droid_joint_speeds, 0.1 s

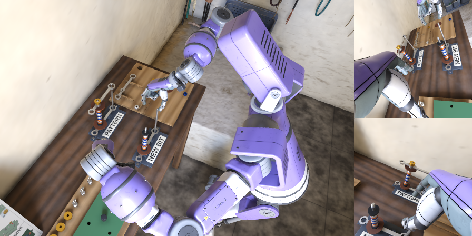R joints 126 34 -98 126 60 -74 107, 450 11 235, 1 28 -96, 100 -3 0, 33, tips 15 16 124, 15 84 125, 6 43 73, -10 40 65. L joints 84 68 -39 92 105 -87 -40, 479 326 266, 0 0 -100, -47 88 0, 96, tips 15 12 123, 21 -106 124, 4 -106 125, -13 -107 122. Torso joints 467. Base. Camera 214 745 1156, 11 -61 -78, -93 -34 13

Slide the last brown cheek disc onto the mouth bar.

[-0.04, 0.86, -0.10, 0.23, -0.02, 0.33, -0.54, 0.69, 0.000, 0.013, 0.000, 0.000, -0.016, 0.000, 0.000, 0.000, 0.000, 0.000, 0.000, 0.000, 0.00, -0.01, 0.00, 0.00, 0.00, 0.00, 0.00, 0.00, 0.000, 0.000, 0.000, 0.000, 0.000, 0.000, 0.000, 0.000, 0.000, 0.000, 0.000, 0.000, 0.000, 0.000, 0.000, 0.00]
